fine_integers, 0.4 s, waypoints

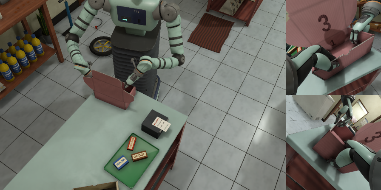R 492 -103 819, 3 12 -99, 25 96 12, 4, tips 13 30 103, 18 46 103, 3 47 103. L 463 54 862, -11 -41 -91, -97 25 0, 0, tips 15 -34 104, 18 -43 105, 6 -43 104. Base. Camera 1463 382 2180, -58 -13 -80, -23 97 2
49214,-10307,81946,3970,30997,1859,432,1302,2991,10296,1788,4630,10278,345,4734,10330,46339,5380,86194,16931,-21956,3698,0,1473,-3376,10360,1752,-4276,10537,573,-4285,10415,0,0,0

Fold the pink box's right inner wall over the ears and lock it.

49389,-10212,81663,4005,31174,983,0,1407,4114,10025,1733,4551,10300,393,4733,10352,46325,5430,85235,16972,-21945,3535,0,1693,-6561,8419,1506,-1960,9225,438,-3234,9865,-6,-4,0
